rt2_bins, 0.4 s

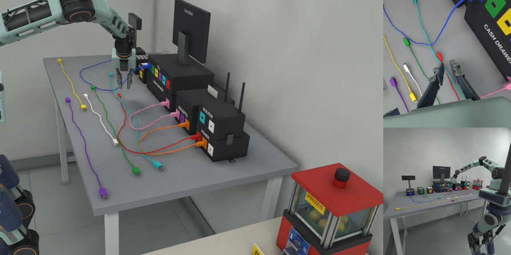R 573 226 937, 13 41 -90, 96 -28 1, 21. Base. Camera 156 -1297 1547, 40 79 -46, 91 -41 8

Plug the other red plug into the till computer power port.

0 121 159 112 128 127 151 216 128 128 128
